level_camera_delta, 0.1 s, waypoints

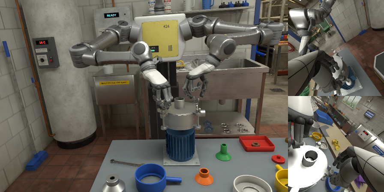R 50 317 804, 0 100 0, 51 0 -86, 32, tips 15 26 134, 25 75 135, 7 75 135, -11 43 71. L 210 316 896, 0 100 1, 100 0 3, 33, tips 15 -26 134, 26 -75 135, 7 -75 135, -11 -43 71. Base. Camera 602, -2 32 95, 100 7 0

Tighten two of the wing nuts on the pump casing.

R490482510500490500500t500500500i500501500m500500500r500500500 L508480494500466500501t499501500i500499500m500500500r500500500 B500500500
